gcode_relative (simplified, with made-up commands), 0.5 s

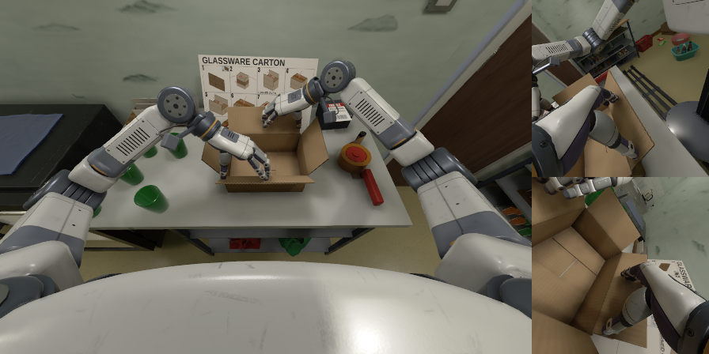R 599 -56 141, 26 10 -96, -1 100 10, 96, tips 15 -12 123, 21 106 124, 5 107 125, -8 108 121, -28 103 103. L 379 58 154, -21 -10 -97, 10 99 -12, 96, tips 15 13 123, 17 -106 124, 4 -106 125, -13 -107 122, -28 -104 102. Base. Head 0 57. Camera 118 0 556, 54 0 -84, 0 -100 0

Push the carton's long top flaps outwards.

T1 G91 G1 X-20.9 Y0.4 Z40.3
T1 M100 (ring) -1.9 -2.6 1.1
T2 G91 G1 X20.9 Y0.8 Z43.5
T2 M100 (thumb) 1.7 -0.3 0.7
T2 M100 (index) 2.7 1.5 0.8
